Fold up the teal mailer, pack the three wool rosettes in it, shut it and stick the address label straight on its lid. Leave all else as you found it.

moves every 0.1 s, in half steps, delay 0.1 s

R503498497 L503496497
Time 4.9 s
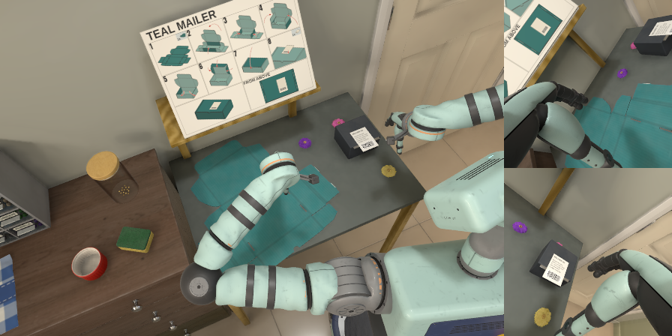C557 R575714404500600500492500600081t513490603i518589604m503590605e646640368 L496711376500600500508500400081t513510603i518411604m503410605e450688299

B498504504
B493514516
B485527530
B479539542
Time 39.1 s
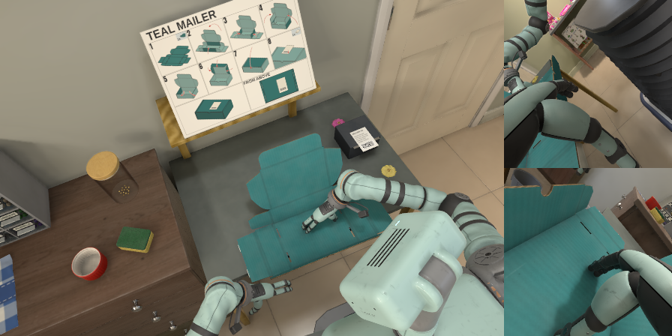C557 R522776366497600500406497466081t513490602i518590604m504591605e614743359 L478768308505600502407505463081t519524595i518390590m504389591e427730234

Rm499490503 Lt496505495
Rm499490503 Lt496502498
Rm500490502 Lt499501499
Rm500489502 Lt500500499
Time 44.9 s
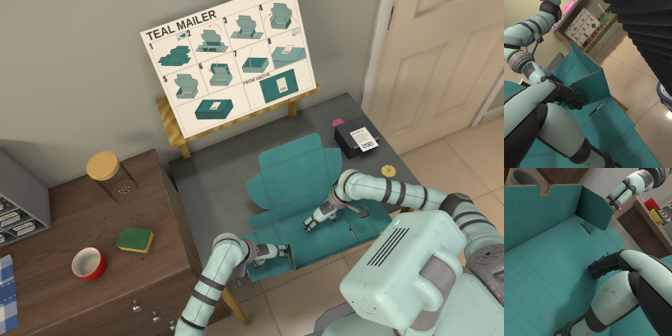C557 R523776366496600499406496466081t513491603i518590604m503587606e614743358 L478768334505600502406505466081t512510603i518410604m503410606e427735259

L420500509503468494500
Rm499500501 L417502536504458493500
L421502561505452491500
Rm500501501 L434502580504464496500
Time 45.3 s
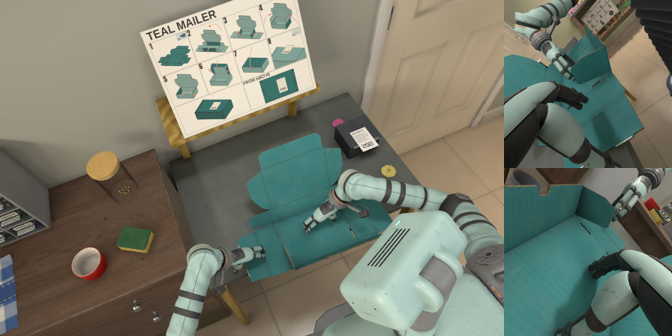C557 R523776366497600500406497466081t513492603i518590604m503587606e614743358 L461768338509599506418511444081t512510603i518410604m503410606e426735254

L451500593503482500500
Rm499502500 L462500600
Rm499503500 L467502597501498501500
L490504580
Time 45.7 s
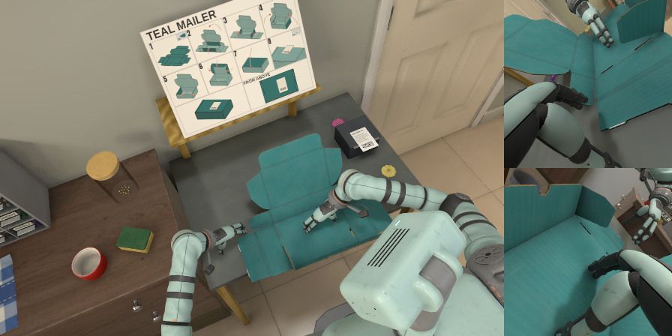C557 R523776366497600500406497466081t513492603i518590604m504587606e614743359 L449769358511599509426514434081t512510603i518410604m503410606e428736271

Rt501503500 L520506558
Rm499504500 L546504533e523518534
Rm499504501 L562504512
L549506484500504500500
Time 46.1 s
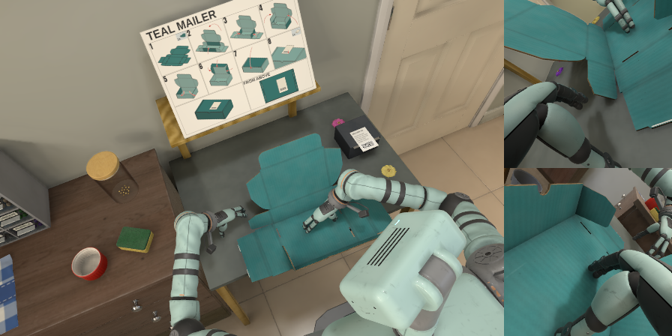C557 R523776367497600500406497466081t513492603i518590604m504588605e614743359 L455770369510599509426513434081t512510603i518410604m503410606e433739279

Rm498504501 L526508456499508501500
L518500447497520506500
Rm498504500 L523486453496534510500
Rt502502501 L532482464496534510500i500501500
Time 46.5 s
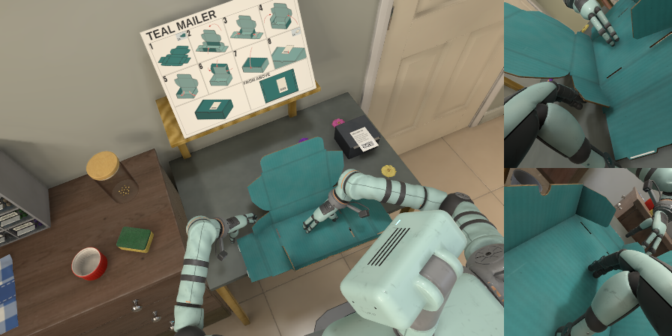C557 R523776366497600500406497466081t513493603i518590604m504589606e614743359 L461771360507599507418510443081t512510603i518410604m503410606e430738274

L542482471498524509500
Rm498504500 L555486477503514508500
L566492484509506505500
L569498497512502505500
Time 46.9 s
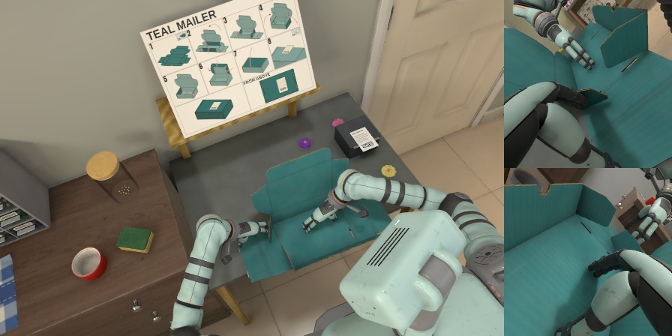C557 R523776366498600500406498466081t513493603i518590604m503590605e614743359 L472768354501600508410504457081t512510603i517412604m503411606e430738274

Rm499503500 L566502516512500505500m501499499
Rm500502500 L557508529512500505500
L544512534512500505500e536532529
L532514536510498504500e534528525
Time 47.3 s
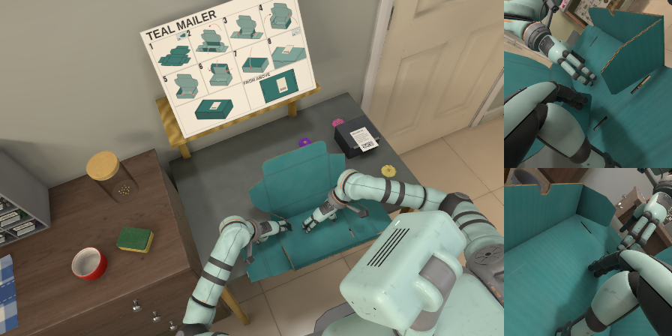C557 R523776367498600500406498466081t513493603i518590604m503591605e614743359 L485769358497599516410504457081t512510603i518411604m504411605e436743280

L521514537509498502500
Rm500501500 L510508525506500503500
L503502508
hold
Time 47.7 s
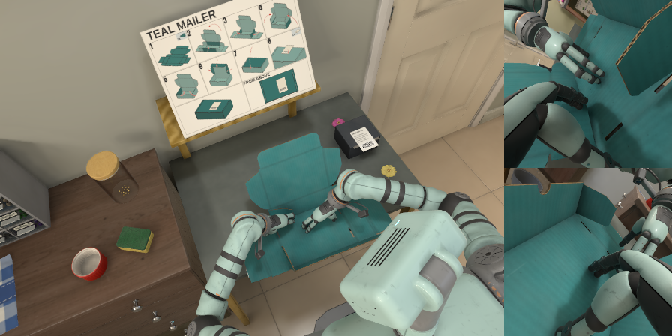C557 R523776367498600500406498466081t513493603i518590604m503591605e614743359 L489772365495598521410505457081t512510603i518411604m504411605e440745283

Rm500500501
hold
Lm499499500
Rm500499501 L501500501
hold
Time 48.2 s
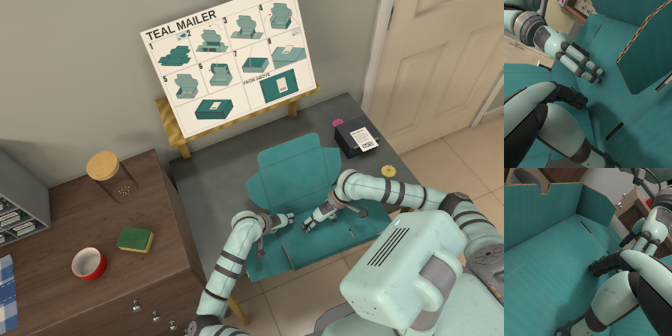C557 R523776367498600500406498466081t513493603i518590604m503591605e614743359 L489772365495597522410505457081t512510603i518411604m503410605e440746283

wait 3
Rm500498501
Lm500500501
hold
Rm501498501 L500496497
L494492486499500499500
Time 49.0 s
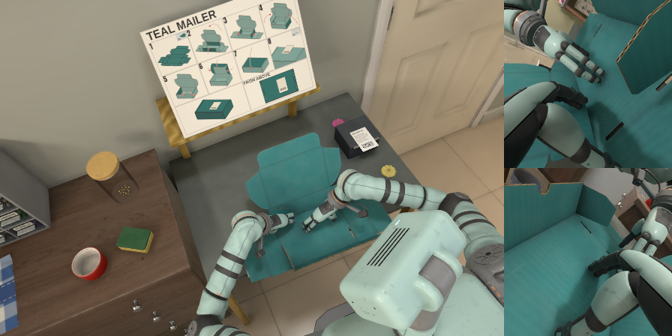C557 R522776367498600500406498466081t513493603i518590604m503591605e614743359 L489772365495597522410505457081t512510603i518411604m503410606e440746283

Rt502502500m501497501 L478482464493500496500
L462476453487500494500
L444482466485500492500
L432490483484502494500m500500499
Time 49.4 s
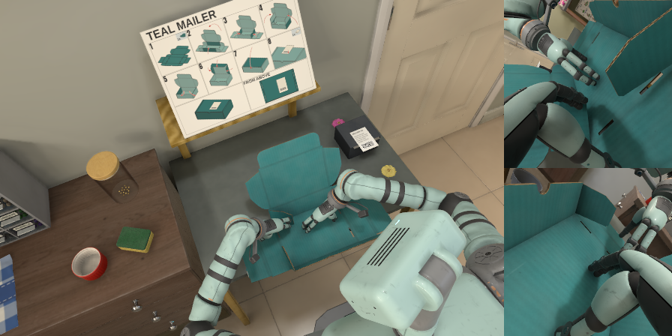C557 R522776367498600500406498466081t513493603i518590604m504591605e614743359 L483769357498599516410505457081t512510603i518411604m503410606e433740277

Rm500496501 L426492493484502494500e480474493
L430492486488500492500
Rm500496502 L448490451492498491500
L470488420497496489500
